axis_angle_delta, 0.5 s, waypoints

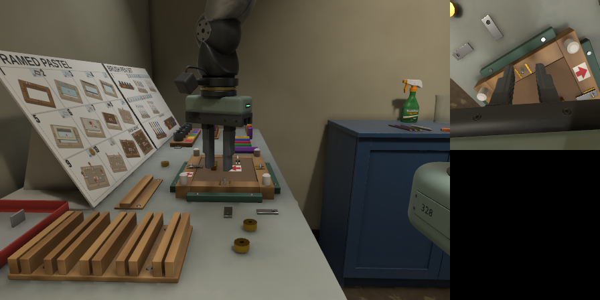R 415 -189 71, 0 0 -100, 89 -45 0, 27. Base. Camera 392 326 219, 2 -97 -23, -100 -2 0

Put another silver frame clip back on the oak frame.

position: -1.8 4.8 -2.5; rotation: -0.01 0.00 1.00 26.4
base: 0.0 0.1 0.0
